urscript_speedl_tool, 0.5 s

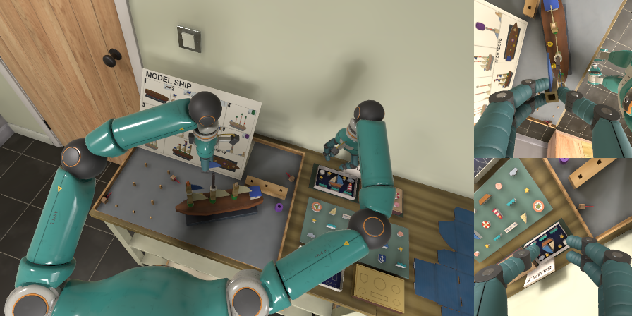R 393 793 532, -1 100 1, -64 -1 77, 34, tips 0 -26 145, 12 25 146, -12 25 146. L -32 708 452, 0 100 5, 0 5 -100, 8, tips 0 13 145, 12 -11 146, -12 -13 147. Base. Camera 1839, 6 83 55, 100 -8 0

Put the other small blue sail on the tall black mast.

speedl(in_tool([0.000, 0.000, 0.000, 0.00, 0.00, 0.00]), a=5) # right
rq_move(187) # right
set_thumb([0.000, 0.000, 0.000]) # right
set_index([0.000, 0.000, 0.000]) # right
set_middle([0.000, 0.000, 0.000]) # right
speedl(in_tool([0.043, 0.013, 0.007, -0.02, -0.03, 0.00]), a=5) # left
rq_move(255) # left
set_thumb([0.000, 0.000, 0.000]) # left
set_index([0.000, 0.000, 0.000]) # left
set_middle([0.000, 0.000, 0.000]) # left
set_base([0.000, 0.000, 0.000])
